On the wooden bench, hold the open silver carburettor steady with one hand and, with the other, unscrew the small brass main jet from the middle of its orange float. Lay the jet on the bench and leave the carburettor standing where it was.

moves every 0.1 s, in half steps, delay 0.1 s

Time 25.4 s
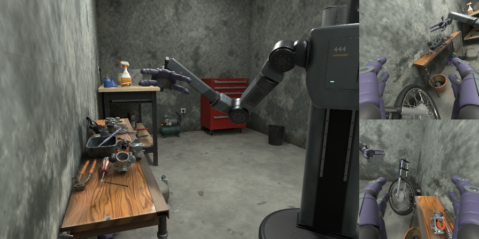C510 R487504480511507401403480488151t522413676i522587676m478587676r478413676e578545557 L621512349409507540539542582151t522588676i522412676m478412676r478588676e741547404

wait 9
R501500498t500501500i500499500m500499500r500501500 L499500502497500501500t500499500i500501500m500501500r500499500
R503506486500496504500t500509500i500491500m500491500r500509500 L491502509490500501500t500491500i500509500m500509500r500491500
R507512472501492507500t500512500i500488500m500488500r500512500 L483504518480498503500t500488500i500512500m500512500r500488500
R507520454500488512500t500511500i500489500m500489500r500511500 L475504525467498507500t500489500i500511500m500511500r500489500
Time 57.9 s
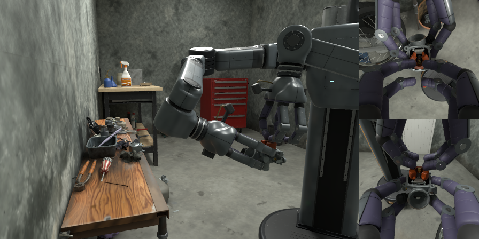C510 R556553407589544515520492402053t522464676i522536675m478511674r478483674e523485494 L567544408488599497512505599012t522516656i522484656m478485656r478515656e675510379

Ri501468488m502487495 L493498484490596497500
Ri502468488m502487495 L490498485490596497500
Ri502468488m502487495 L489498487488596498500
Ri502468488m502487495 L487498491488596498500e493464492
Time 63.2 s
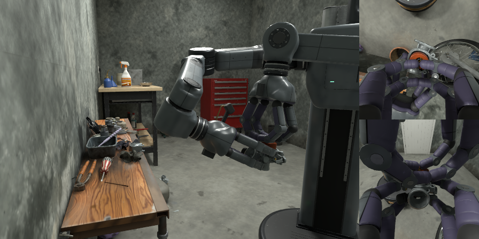C510 R556553407589544515520492402053t522464676i522536675m478511674r478484674e523485494 L558543405488599497560504420001t522510656i522490657m478493655r478507654e668492377

Ri502468488m502487495r501507498 L516502491511402504500e517514494
Ri502468488m502487495r501507498 L517502494511404504500t500487491i500522485m500518488r500483489
Ri502468488m502487495r501507498 L518504496511404504500
Ri502468488m502487495r501508498 L518504501512404502500t500486491i500523484m500519487r500482488
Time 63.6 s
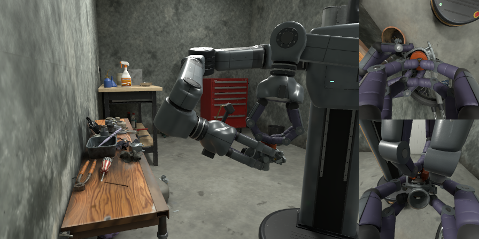C510 R556553407589544515520492402053t522464676i522536675m478511674r478484674e523485494 L562544403488599497599512493001t522510656i522490657m478494655r478507654e672498376

Ri502468488m502487495r501508498 L517502502512404502500
Ri502468488m502487495r501508498 L517504507510404503500e511522501
Ri502468488m502487495r501508498 L516504509510404503500
Ri502468488m502487495r501508498 L514504512511404501500
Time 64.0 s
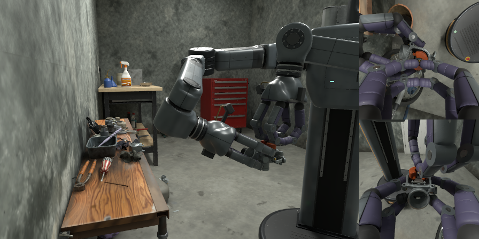C510 R555553407589544515520492402053t522464676i522536675m478511674r478484674e523485494 L565544404488599497583512555000t522510656i522490657m478494655r478507654e674502376

Ri502468488m502487495r501508498 L513504514512404502500
Ri502468488m502487495r501508498 L509502516511404504500
Ri502468488m502487495r501508498 L506502517510404503500e495526513
Ri502468488m502487495r501508498 L503502520511404501500e490524515
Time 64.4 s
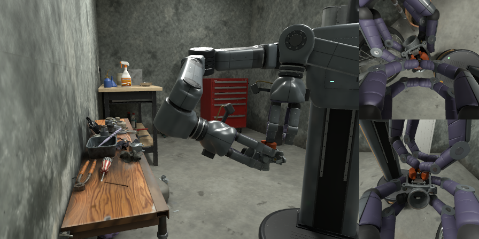C510 R556553407589544515520492402053t522464676i522536675m478511674r478484674e523485494 L567544407488599497524506597000t522510656i522490657m478494655r478507654e675509378

Ri502468488m502487495r501508498 L498502520512404502500
Ri502468488m502487495r501508498 L495502518512402502500
Ri502468488m502487495r501508498 L494500515510410503500
Ri502468488m502487495r501507498 L493500512508430502500
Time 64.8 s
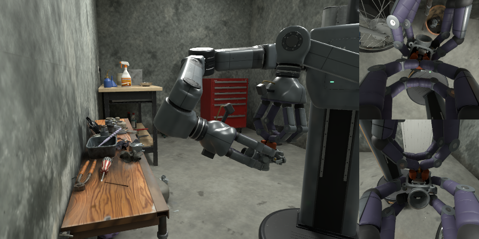C510 R556553407589544515520492402053t522464676i522536675m478511674r478484674e523485494 L567544411488599497452497588000t522510656i522490657m478494655r478507654e673516383

Ri502468488m502487495r501507498 L495500509504454500500t500493495i500513492m500510494r500490494
Ri503468488m502487495r501507498 Lt500500499i500501500m500501500r500499500
Ri503468488m502487495r501507498 L500502500500496500500t500502500i500499500m500499500r500501500
Ri503468488m503487495r501508498 Lt500503500i500497500m500498500r500502500
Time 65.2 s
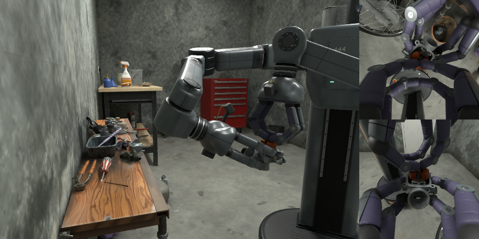C510 R556553407589544515520492402053t522464676i522536675m478511674r478484674e523485494 L566544412488599496429494570001t522510656i522490657m478492656r478508655e670519386

Ri503468488m503487495r501508498 L500500500t500504500i500495500m500497499r500503499
Ri503468488m503487495r501507498 Lt500506500i500494500m500494500r500505500
Ri503468488m503487495r501507498 Lt500503500r500506501
Ri503468488m503487495r501507498 Li500498499m500495501
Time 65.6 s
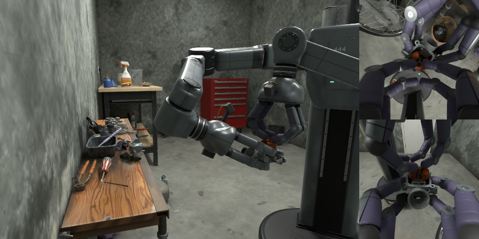C510 R556553407589544515520492402053t522464676i522536675m478511674r478484674e523485494 L566545412488599496429494570011t522515656i522485657m478488655r478512655e670519386

Ri503468488m503487495r501508498
Ri503468488m503487495r501508498
Ri503468488m503487495r501507498
Ri503468488m503487495r501507498
Ri503468488m503487495r501507498
Ri503468488m503487495r501508498
Ri503468488m503487495r501508498
Ri503468488m503487495r501507498 L503500499498516499500e505490491
Ri503468488m503487495r501507498 L506498494496540500500
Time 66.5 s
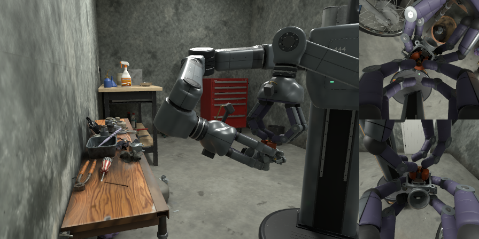C510 R556553407589544515520492402053t522464676i522536675m478511674r478484674e523485494 L566544412488599496429494570012t522516656i522484656m478485656r478515655e670519386

Ri503468488m503487495r501507498 L509498489492566498500
Ri503468488m503487495r501508498 L508498486490586497500
Ri503468488m503487495r501508498 L505496482490596497500
Ri503468488m503487495r501507498 L502498483489598496500e514462475
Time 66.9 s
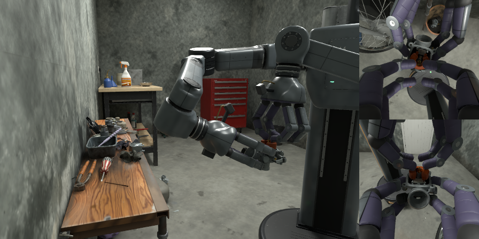C510 R556553407589544515520492402053t522464676i522536675m478511674r478484674e523485494 L567544410488599496469500595012t522516656i522484656m478485656r478515655e673515382

Ri503468488m503487495r501507498 L500498484488596498500
Ri503468488m503487495r501507498 L495496484490596497500
Ri503468488m503487495r501508498 L493498484490596497500
Ri503468488m503487495r501508498 L490498485488596498500
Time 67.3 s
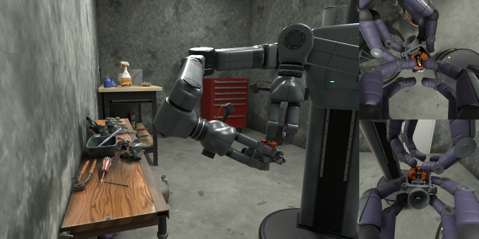C510 R556553407589544515520492402053t522464676i522536675m478511674r478484674e523485494 L567544406488599497542508590012t522516656i522484656m478485656r478515655e675507378

Ri503468488m503487495r501507498 L488498489488596498500
Ri503468488m503487495r501507498 L485496490489596496500e492466493
Ri503468488m503487495r501508498 L485496494489596496500e491468495
Ri503468488m503487495r501508498 L483496498490596497500e489474499
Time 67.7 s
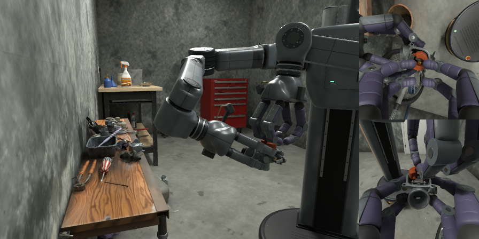C510 R556553407589544515520492402053t522464676i522536675m478511674r478484674e523485494 L563543403488599496595512528012t522516656i522484656m478485656r478515655e673499376

Ri503468488m503487495r501507498 L483496502490596497500e488476500
Ri503468488m503487495r501507498 L484498505488596498500e487478502
Ri503468488m503487495r501507498 L484498507488596498500e486482504
Ri503468488m503487495r501508498 L485498510488598498500e489482503
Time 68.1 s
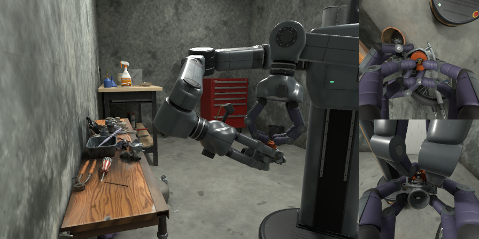C510 R556553407589544515520492402053t522464676i522536675m478511674r478484674e523485494 L560543404488599497589509456012t522516656i522484656m478485656r478515655e670494377

Ri503468488m503487495r501508498 L488498514488598498500e490476501
Ri503468488m503487495r501507498 L491498516489600496500
Ri503468488m503487495r501507498 L493498517489600496500
Ri503468488m503487495r501507498 L497500519488600498500
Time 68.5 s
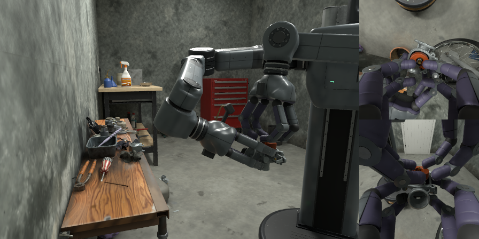C510 R556553407589544515520492402053t522464676i522536675m478511674r478484674e523485494 L557543406488599496542502409012t522516656i522484656m478485656r478515655e668490377

Ri503468488m503487495r501508498 L501498519488604498500
Ri503468488m503487495r501508498 L505500519489604496500
Ri503468488m503487495r501507498 L508502518489604496500e501486498
Ri503468488m503487495r501507498 L511502517488604498500e502484496
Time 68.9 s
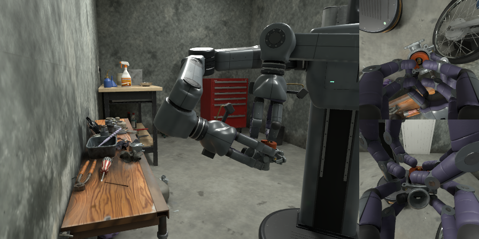C510 R556553407589544515520492402053t522464676i522536675m478511674r478484674e523485494 L557543410488599497465493407012t522516656i522484656m478485656r478515655e667488377

Ri503468488m503487495r501508498 L514502512488602498500e508486493
Ri503468488m503487495r501508498 L516504509489600496500e514490492
Ri503468488m503487495r501507498 L518504505489600496500e514490492
Ri503468488m503487495r501507498 L519502503488600498500e514492492
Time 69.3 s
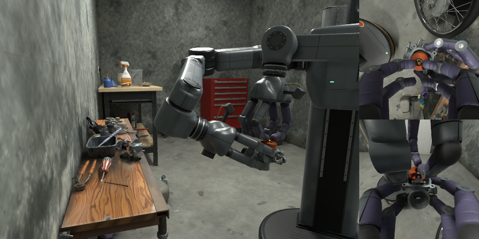C510 R556553407589544515520492402053t522464676i522536675m478511674r478484674e523485494 L560544414488599497406488469012t522516656i522484656m478485656r478515655e669484376

Ri503468488m503487495r501508498 L517502502490588497500e516492491
Ri503468488m503487495r501508498 L514502499492568498500t500498500i500501500m500501500
Ri503468488m503487495r501508498 L508500498495542497500t500494500i500505500m500505500r500496500
Ri503468488m503487495r501507498 L503498499498516499500
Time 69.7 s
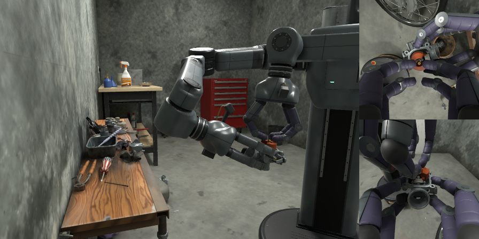C510 R556553407589544515520492402053t522464676i522536675m478511674r478484674e523485494 L563545414488599497404489525012t522515656i522484656m478485656r478515655e672483374

Ri503468488m503487495r501507498 Lt500495500i500505500m500505500r500495500
Ri503468488m503487495r501507498 L502500501500500500500t500496500i500505500m500505500r500495500
Ri503468488m503487495r501508498 Lt500502499i500500501m500505500r500495500
Ri503468488m503487495r501508498 L500500500t500502499r500495500
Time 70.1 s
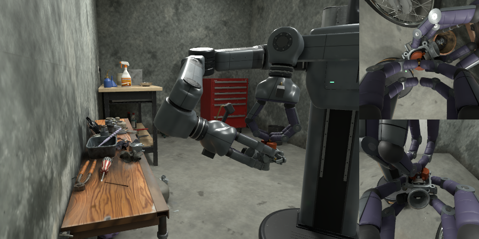C510 R556553407589544515520492402053t522464676i522536675m478511674r478484674e523485494 L564544414488599497406490533002t522510657i522489656m478491656r478509656e672483374

Ri503468488m503487495r501507498 Lt500497497i500505496m500504497r500497497
Ri503468488m503487495r501507498 Li500505497r500497497
Ri503468488m503487495r501508498 Li500505497
Ri503468488m503487495r501508498 Li500505498r500497498
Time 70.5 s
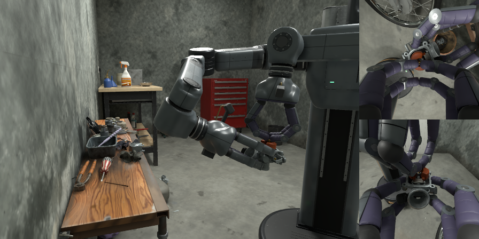C510 R556553407589544515520492402053t522464676i522536675m478511674r478484674e523485494 L564544414488599497406490532001t522510655i522490656m478493655r478508655e672483374

Ri503468488m503487495r501508498 Lt500496499i500506497m500504498r500496498
Ri503468488m503487495r501508498 Lt500496498i500507496m500505497
Ri503468488m503487495r501508498 Lt500495498i500508496r500495497
Ri503468488m503487495r501508498 L497500501502484501500t500495497i500509495m500506496r500494496
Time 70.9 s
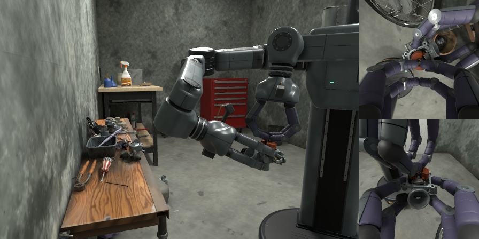C510 R556553407589544515520492402053t522464676i522536675m478511674r478484674e523485494 L564544414488599497406490532001t522510655i522489656m478493655r478508655e672483374

Ri503468488m503487495r501508498 L492500502505456503500
Ri503468488m503487495r501508498 L487498502508432502500t500494496i500511494m500507496r500493496
Ri503468488m503487495r501507498 L484498500511412501500
Ri503468488m503487495r502507498 L483498498512402502500t500493496i500512493m500509495r500491495e486504508
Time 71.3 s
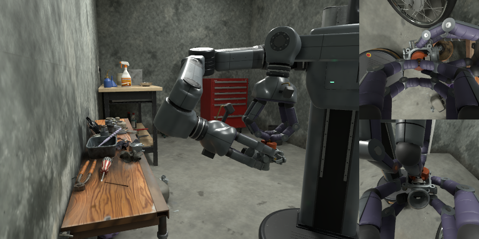C510 R556553407589544515520492402053t522464676i522536675m478511674r478484674e523485494 L561544414488599496401488493001t522509655i522489656m478493654r478508654e670484375

Ri503468488m503487495r502508498 L483498493511400504500
Ri504468488m503487495r502508498 L485498490511400504500t501492495i500513492m500510494r500490494
Ri504468488m503487495r502508498 L489498487513398505500
Ri504468488m503487495r502507498 L491498484511396504500t500491494i500515491m500511493r500488493
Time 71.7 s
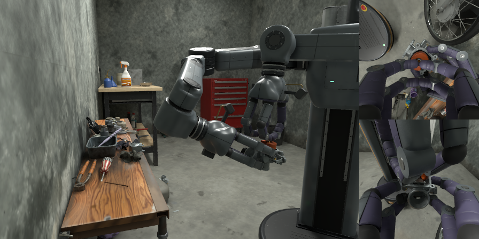C510 R556553407589544515520492402053t522464676i522536675m478511674r478484674e523485494 L558543412489599497435490425001t522509656i522489656m478493654r478508654e667486377

Ri504468488m503487495r502507498 L494500483511396504500
Ri504468488m503487495r502508498 L496500482511396504500t500490494i500516490m500512493r500488493e502512501
Ri504468488m503487494r502508497 L501500482511398504500i500517490m500513492r500487493e505510498
Ri504468488m503487494r502508497 L505500482511398504500e509510496
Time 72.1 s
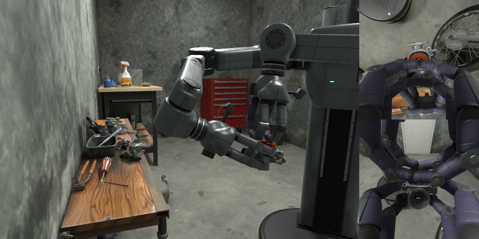C510 R556553407589544515520492402053t522464676i522536675m478511674r478484674e523485494 L557543408489599496509497400001t522509656i522489656m478493654r478507654e667489377

Ri504468488m503487495r502508498 L507502483513400505500t500489493i500518489m500514491r500486492
Ri504468488m503487495r502508498 L510500485513400505500t500488492i500519487m500515490r500486491
Ri504468488m503487495r502508498 L514502487512400502500
Ri504468488m503487495r502508498 L516502491512402502500t500488491i500520486m500516489r500484490
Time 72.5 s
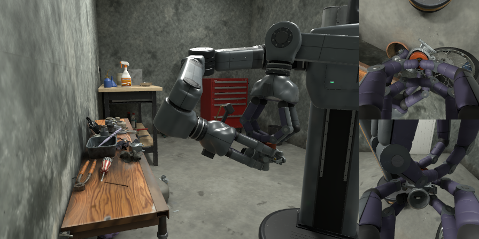C510 R556553407589544515520492402053t522464676i522536675m478511674r478484674e523485494 L558543404488599497576507436001t522509656i522489656m478493654r478507654e669493377

Ri504468488m503487495r502508498 L517504494511404504500
Ri504468488m503487495r502508498 L518504496510404503500t500487490i500521485m500518488r500483489e515520497
Ri504468488m503487494r502508497 L518504501511404501500e513516498
Ri504468488m503487494r502508497 L516502504511404504500
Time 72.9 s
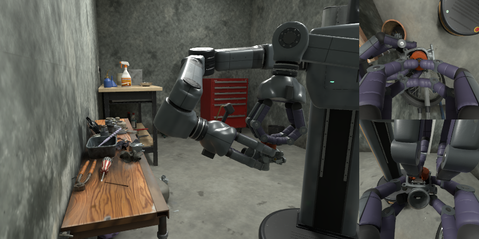C510 R556553407589544515520492402053t522464676i522536675m478511674r478484674e523485494 L563544403488599497598512515001t523509656i522489656m478493654r478507654e673499376

Ri504468488m504487494r502508497 L517504507511404504500t499486490i500522484r500482488
Ri504468488m504487495r502508498 L516502509511404501500
Ri504468488m504487495r502508498 L514502512511404501500
Ri504468488m504487495r502508498 L510504515511404504500e502526508
